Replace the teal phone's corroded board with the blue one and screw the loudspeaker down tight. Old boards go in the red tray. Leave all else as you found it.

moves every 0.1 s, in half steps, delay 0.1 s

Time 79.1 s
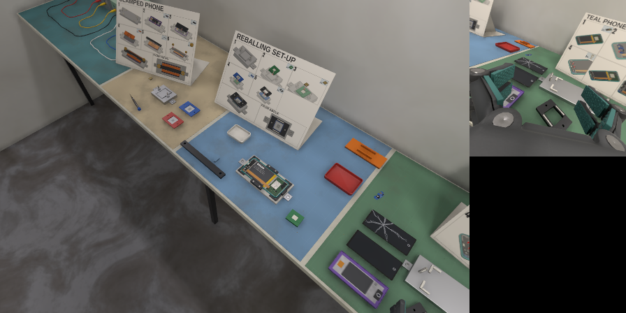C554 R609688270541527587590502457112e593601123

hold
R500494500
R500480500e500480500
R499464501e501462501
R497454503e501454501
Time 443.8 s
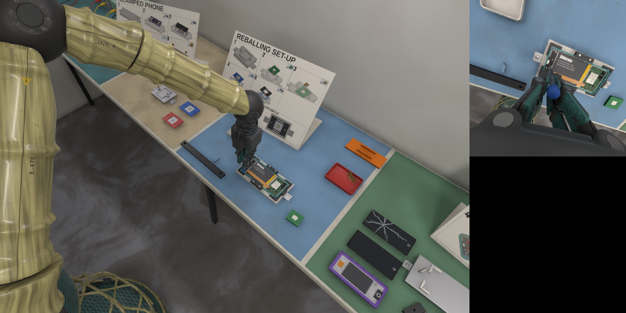C554 R508691385501600500589499454008e426554347

R521500495501384501500
R521498501501384501500
R521498503500384500500
R519498509500384500500e586486446
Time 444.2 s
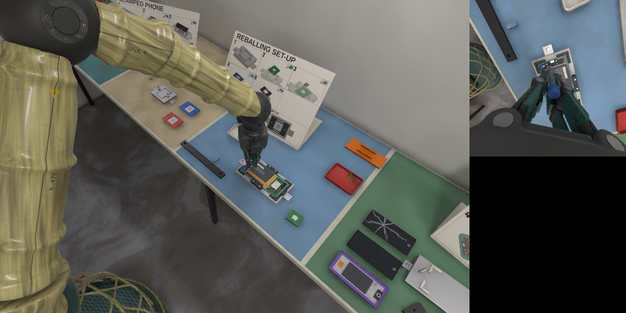C554 R512691385500600500596500528008e440548338

R515500514500384500500e586492446
R513500515500386500500e583498449
R511498518501386501500e577502452
R505498521501384501500e576506453
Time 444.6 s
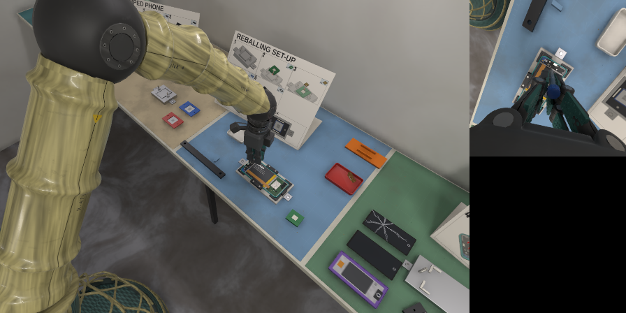C554 R516691388500600500529500596008e462547324

R501500523501384501500e575512454
R495500520500384500500e570516456
R491500519501386499500e568518456
R487498518503386500500
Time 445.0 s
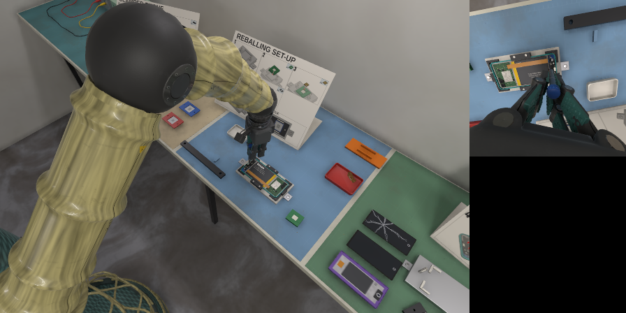C554 R515691393500600500445500584008e477550314

R484498515501386501500
R482500511500384500500
R479500508500384500500
R476500502500384500500e563532458
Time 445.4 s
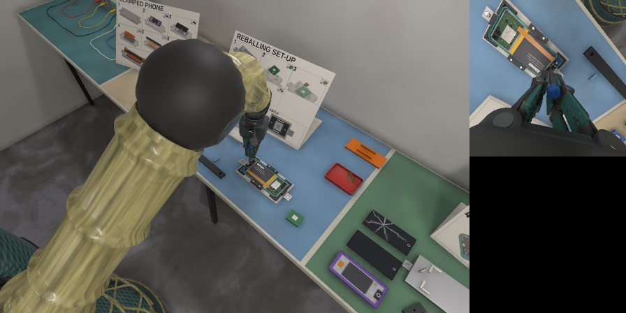C554 R512691395500600500401500512008e490555306

R477500498501384501500
R480500492501386501500
R481500488500384500500
R484498485500384500500e552540455
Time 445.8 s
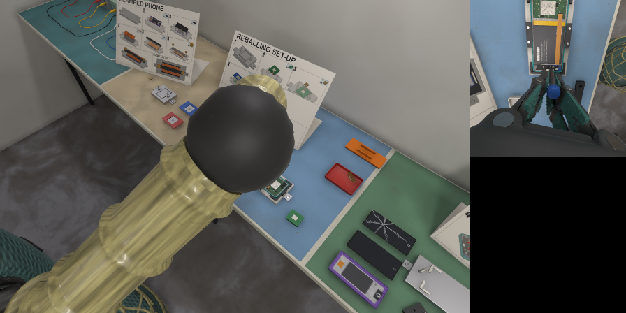C554 R507691394500600500428500431008e503562296

R487498482500386500500e553544454
R492502479499386501500e550544454
R496502480500384503500e548546457
R499500480501386501500e545546457
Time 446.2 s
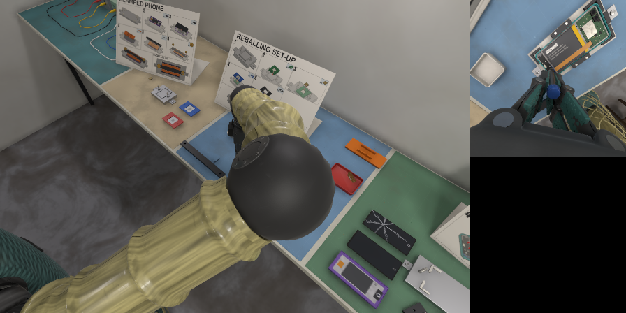C554 R506691390500600500506500400008e514572286

R503498479500388500500e539542457
R509500481500392500500e535542465
R512500487500394500500e533542468
R512498490500396500500e529540472
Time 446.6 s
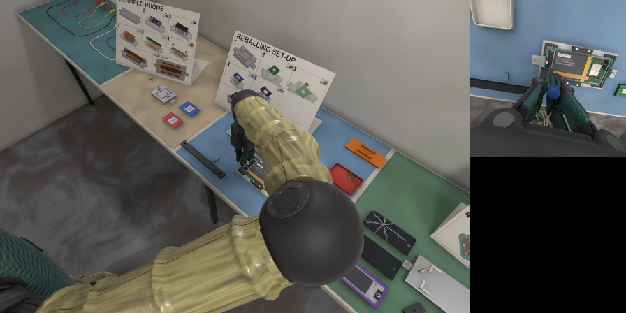C554 R507690386500600500578500437008e522581278

R514500491500398500500e526540475
R513500495500418500500e525542476
R507500498500460500500e515528487
R501500499500490500500
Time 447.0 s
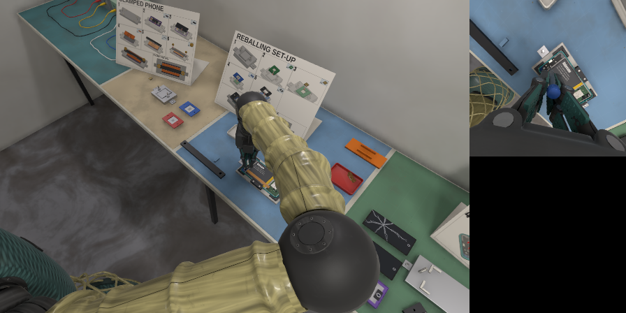C554 R510691384500600500599500488008e526589274

hold
R497498500500500500500
hold
hold
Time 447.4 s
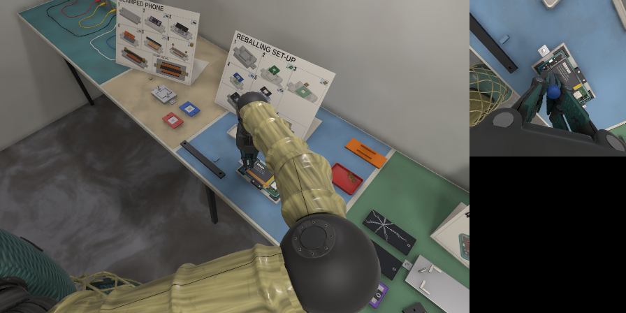C554 R510691384500600500599500489008e527589273

hold
R499500501
R499502501
R499504501
R500504500
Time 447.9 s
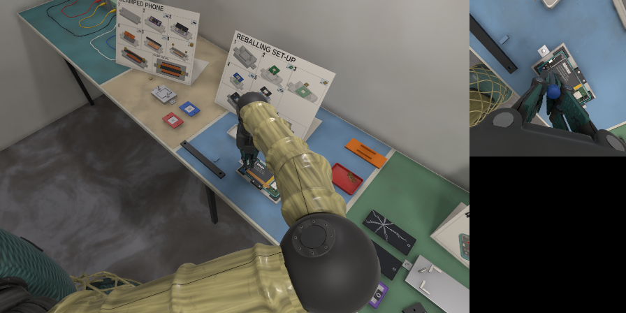C554 R510691385500600500599500489008e526589274

hold
hold
R500500500
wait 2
R497500500500508500500
